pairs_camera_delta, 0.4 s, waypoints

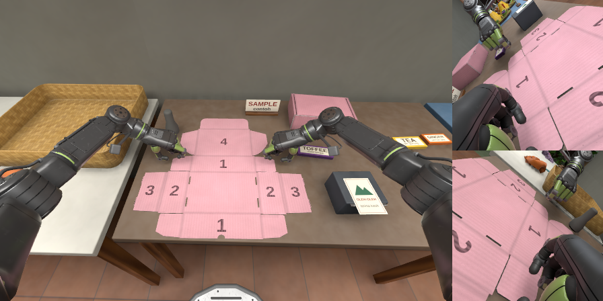R 173 36 712, -21 65 73, -98 -14 -16, 18, tips 17 24 106, 17 70 107, 6 43 74, -10 40 66, -22 39 60. L -184 31 716, 20 64 74, -98 12 17, 18, tips 17 -24 106, 17 -70 108, 6 -44 74, -10 -40 66, -21 -39 60. Base. Head 0 49. Camera 594, 0 -66 -75

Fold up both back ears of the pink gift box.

R: position x=-1 y=+25 z=+28 rotation rx=-0.1 ry=+0.3 rz=+0.4 grip=+1 thumb thumb_x=+0 thumb_y=+0 thumb_z=+0 index index_x=+0 index_y=+0 index_z=+0 middle middle_x=+0 middle_y=+0 middle_z=-1 ring ring_x=+0 ring_y=+0 ring_z=+0 little little_x=+0 little_y=+0 little_z=+0 | L: position x=-1 y=+25 z=+29 thumb thumb_x=+0 thumb_y=+1 thumb_z=+0 index index_x=+0 index_y=+0 index_z=+0 middle middle_x=+0 middle_y=+0 middle_z=+0 ring ring_x=+0 ring_y=+0 ring_z=+0 little little_x=+0 little_y=+0 little_z=+0 | base forward=+0 left=+0 turn_left=+0.0
